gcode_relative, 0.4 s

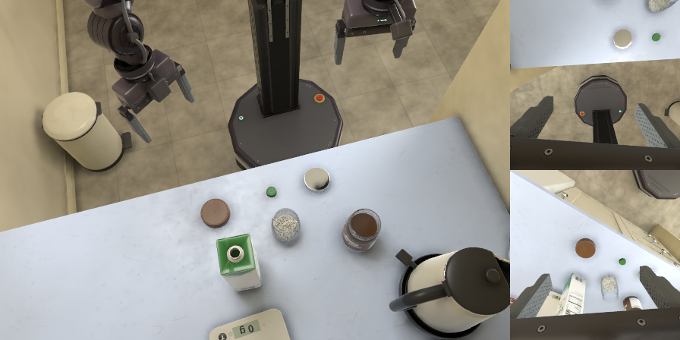R 463 -360 303, 19 10 -98, -58 81 -3, 110. L 466 44 348, 4 -2 -100, -15 -99 1, 102. Camera 939 -244 1001, -41 3 -91, 24 97 -7

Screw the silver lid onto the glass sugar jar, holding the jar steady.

T1 G91 G1 X-7.8 Y27.7 Z-43.6 A-7.5 B-13.0 C30.6 S110.0
T2 G91 G1 X26.1 Y-32.4 Z-83.3 A-0.9 B-2.5 C-6.9 S99.0
